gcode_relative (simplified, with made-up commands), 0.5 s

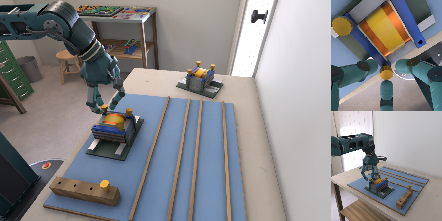R 536 101 104, -13 -6 -99, -88 -45 14, 28, tips 0 -23 152, 20 11 152, -19 11 152. Base. Camera 839 -286 455, -21 74 -64, 97 25 -3

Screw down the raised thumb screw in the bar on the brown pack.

G91 G1 X-0.8 Y0.2 Z0.7 A-0.2 B0.2 C56.3 S27.9
M100 (thumb) 0.0 2.8 -0.5
M100 (index) -3.1 -1.8 -0.5
M100 (middle) 2.1 -1.8 -0.5
